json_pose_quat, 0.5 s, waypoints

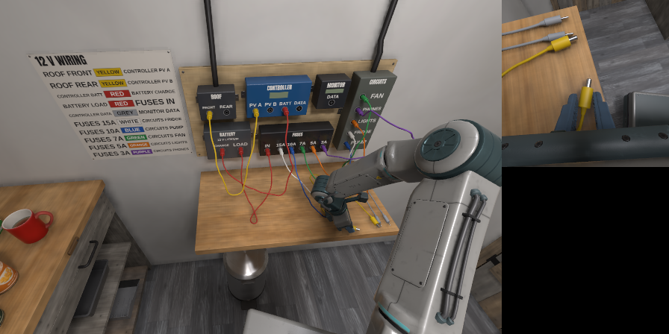R 522 -55 876, 10 -56 -82, -98 -18 0, 21. Base. Head 15 43. Camera 4 171 1576, 71 18 -68, 25 -97 0
{"arm": {"position": [0.522, -0.055, 0.876], "rotation": [0.191, 0.734, -0.610, 0.227], "gripper": 0.021}, "base": [0.000, 0.000, 0.000], "head": [0.254, 0.751]}

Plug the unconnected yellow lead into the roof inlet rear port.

{"arm": {"position": [0.522, -0.058, 0.887], "rotation": [0.190, 0.734, -0.611, 0.227], "gripper": 0.000}}
